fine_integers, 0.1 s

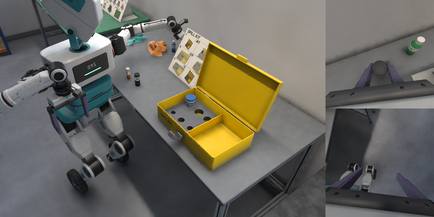R 332 -248 198, 0 0 -100, 0 -100 0, 128. L 110 850 55, 25 52 -82, 90 -43 0, 48. Base. Camera 1190 -594 994, -52 55 -65, 73 68 -1
33209,-24792,19789,-31405,4,-7,12800,11001,84996,5484,-23072,-14512,-7286,4798,0,0,0

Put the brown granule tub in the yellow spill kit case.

33211,-24793,19790,-31405,5,-8,12800,11001,84993,5474,-23072,-14518,-7289,3998,-2,5,2
